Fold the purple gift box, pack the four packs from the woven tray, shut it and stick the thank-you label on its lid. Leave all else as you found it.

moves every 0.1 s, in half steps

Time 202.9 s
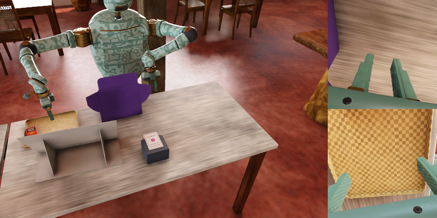C539 R333734524501600500454500589103e302662587 L483733584513593465594500534028e538650616

R391504428499496502500
R389504428499494502500e521494466
R390504430
R397500434496496503500
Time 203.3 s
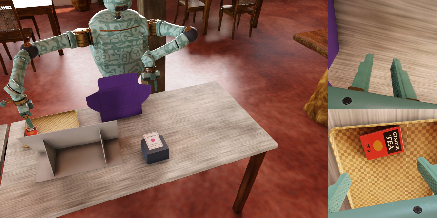C539 R313734510501600501452500588103e306661580 L483733584513593465594500534028e538650615

R433502460
R474500484
hold
hold
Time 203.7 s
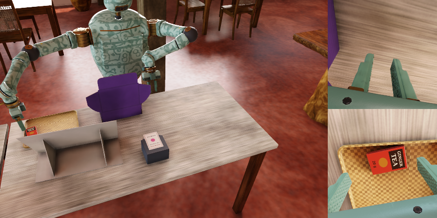C539 R304734505500600500451500587103e310662576 L483733584513593465594500534028e538650615

R514538516499500502497
R526574527500500500500
R520576522
R508562506
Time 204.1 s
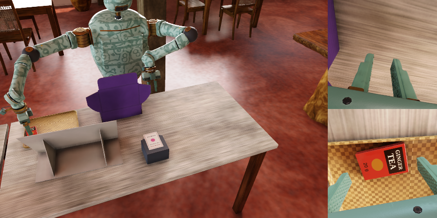C539 R308748509500600500450500587103e309665577 L483733584513593465594500534028e538650615

R502548501
R500534500
R499522502
R500512500500500500477
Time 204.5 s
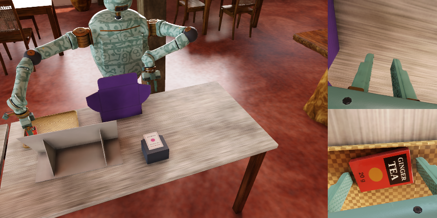C539 R308755509500600500450500587086e311668574 L483733584513593465594500534028e538650615

hold
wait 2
R499496502500500500492
R499478502
R508456506
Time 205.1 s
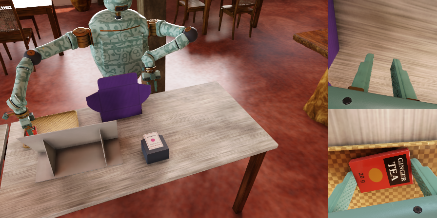C539 R308754509500600500451500587083e311668575 L483734583513593465594500534028e538650615

R543450530500502500500
R580456554500504500500
R600460564500504500500
R604462569503504499500
